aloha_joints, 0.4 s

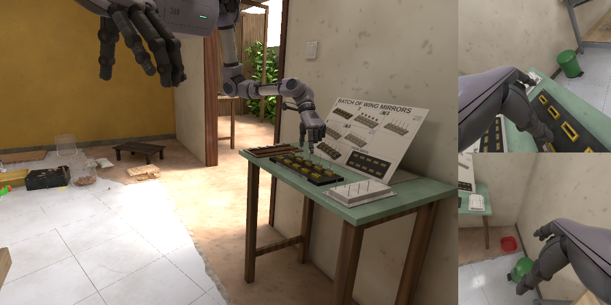R joints -24 96 92 -51 38 142, 454 -448 374, -8 16 -98, 93 37 -1, 96, tips 15 -12 123, 26 105 124, 5 106 125, -16 106 122, -40 102 103. L joints -9 16 106 43 -63 -42, 418 269 100, 7 -5 -100, -75 66 -9, 69, tips 15 12 123, 25 -100 126, 5 -44 74, -11 -40 66, -27 -38 59. Torso joints 630. Base. Camera 805 -675 384, -60 74 -30, 77 64 1
[-0.156, 0.285, 1.849, 0.743, -1.100, -0.735, 0.72, 0.015, 0.012, 0.123, 0.025, -0.100, 0.126, 0.005, -0.044, 0.074, -0.011, -0.040, 0.066, -0.027, -0.038, 0.059, -0.426, 1.676, 1.604, -0.895, 0.655, 2.478, 1.00, 0.015, -0.012, 0.123, 0.026, 0.105, 0.124, 0.005, 0.106, 0.125, -0.016, 0.106, 0.122, -0.040, 0.102, 0.103, 0.630, 0.000, 0.000, 0.000]

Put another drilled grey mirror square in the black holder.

[-0.148, 0.285, 1.844, 0.746, -1.100, -0.736, 0.72, 0.016, 0.012, 0.123, 0.026, -0.104, 0.124, 0.005, -0.044, 0.074, -0.011, -0.041, 0.066, -0.027, -0.038, 0.059, -0.445, 1.697, 1.604, -0.860, 0.637, 2.458, 1.00, 0.015, -0.012, 0.123, 0.026, 0.105, 0.124, 0.005, 0.106, 0.125, -0.016, 0.106, 0.122, -0.040, 0.102, 0.103, 0.630, -0.091, 0.043, -0.125]
